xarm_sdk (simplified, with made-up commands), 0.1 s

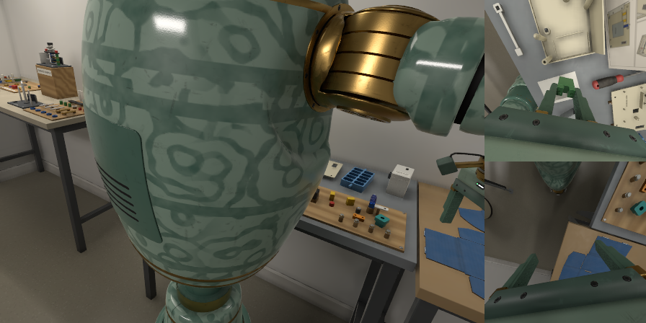R 325 -379 1017, 0 0 -100, 70 71 0, 110. L 371 355 1014, 0 -1 -100, 97 -25 1, 31. Base. Camera -289 -363 1332, 66 63 -42, 71 -70 7
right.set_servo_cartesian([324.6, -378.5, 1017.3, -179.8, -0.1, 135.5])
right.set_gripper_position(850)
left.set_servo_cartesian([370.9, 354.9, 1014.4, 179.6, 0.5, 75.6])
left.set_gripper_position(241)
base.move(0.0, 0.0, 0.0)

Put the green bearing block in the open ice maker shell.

right.set_servo_cartesian([324.4, -378.4, 1017.0, -179.7, -0.1, 135.5])
left.set_servo_cartesian([368.5, 422.0, 1007.0, 179.7, 0.0, 82.1])
left.set_gripper_position(3)
base.move(0.2, 0.2, 0.0)
